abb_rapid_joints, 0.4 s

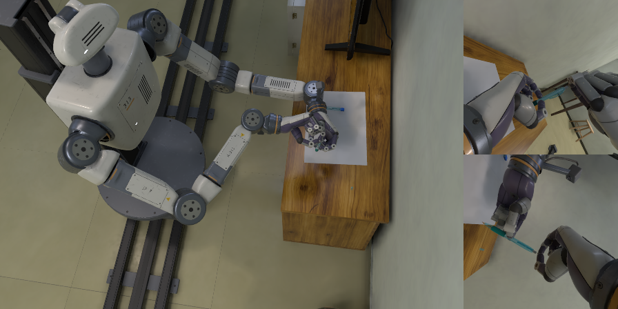R joints 51 2 -69 87 -24 -63 -2, 660 99 624, 87 -39 -29, 44 89 14, 0, tips 18 38 106, 19 52 108, 6 44 64, -10 42 58, -22 41 52. L joints 31 11 -2 59 98 -68 8, 647 109 546, -18 -98 3, -98 18 12, 0, tips 17 -35 106, 19 -55 108, 6 -45 62, -10 -43 56, -22 -42 51. Torso joints 332. Base. Camera 757 -555 1856, -25 39 -89, 93 34 -12
T_ROB_R: MoveAbsJ [51.3,2.1,-69.5,86.9,-24.1,-63.0,-2.1], vmax, fine, tool0;
T_ROB_R: g_MoveTo 0.0;
T_ROB_R: Set_thumb [17.8,38.0,106.1];
T_ROB_R: Set_index [19.1,51.5,108.1];
T_ROB_R: Set_middle [6.3,44.3,64.4];
T_ROB_R: Set_ring [-10.3,42.0,57.5];
T_ROB_R: Set_little [-21.7,41.3,51.9];
T_ROB_L: MoveAbsJ [31.0,11.4,-2.0,59.0,97.7,-67.6,7.5], vmax, fine, tool0;
T_ROB_L: g_MoveTo 0.0;
T_ROB_L: Set_thumb [17.5,-35.1,106.1];
T_ROB_L: Set_index [18.7,-54.9,107.8];
T_ROB_L: Set_middle [6.5,-45.2,62.4];
T_ROB_L: Set_ring [-10.3,-43.2,55.9];
T_ROB_L: Set_little [-22.0,-41.5,51.1];
Set_torso [331.9];
Set_base [0.0,0.0,0.0];

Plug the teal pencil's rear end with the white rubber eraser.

T_ROB_R: MoveAbsJ [51.1,2.2,-69.6,86.8,-24.3,-62.8,-1.9], vmax, fine, tool0;
T_ROB_R: Set_thumb [18.3,41.5,104.5];
T_ROB_R: Set_index [19.4,48.5,106.6];
T_ROB_R: Set_middle [6.3,44.4,64.4];
T_ROB_R: Set_ring [-10.5,42.2,57.4];
T_ROB_R: Set_little [-21.1,40.5,52.4];
T_ROB_L: g_MoveTo 0.4;
T_ROB_L: Set_thumb [19.5,-41.1,103.1];
T_ROB_L: Set_index [19.7,-49.8,104.8];
T_ROB_L: Set_ring [-10.7,-42.8,55.3];
T_ROB_L: Set_little [-21.3,-40.7,51.9];
Set_base [0.0,0.2,0.0];
